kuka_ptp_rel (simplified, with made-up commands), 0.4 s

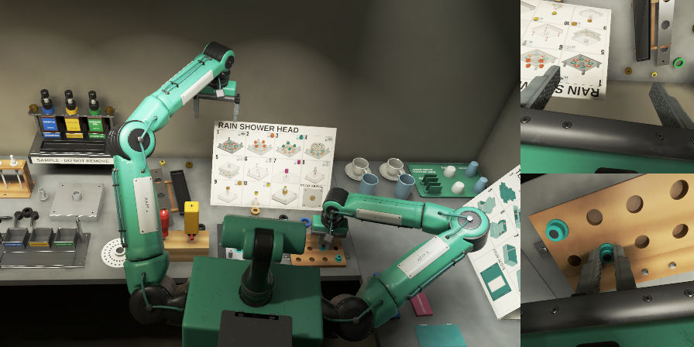R joints 127 53 -123 131 -75 75 -110, 425 -228 33, 1 0 -100, 0 100 0, 16. L joints 140 16 -127 60 139 -101 33, 643 162 351, 0 0 -100, 0 100 0, 110. Torso joints 477. Base. Camera -611 53 1306, 73 -3 -69, 5 -99 9

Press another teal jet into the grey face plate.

R: PTP_REL {A1 3.84, A2 -0.32, A3 1.99, A4 -1.23, A5 5.31, A6 2.95, A7 -0.90}
R: GRIP(0.3)
L: PTP_REL {A1 0.06, A2 0.02, A3 0.02, A4 -0.05, A5 0.01, A6 -0.08, A7 -0.03}
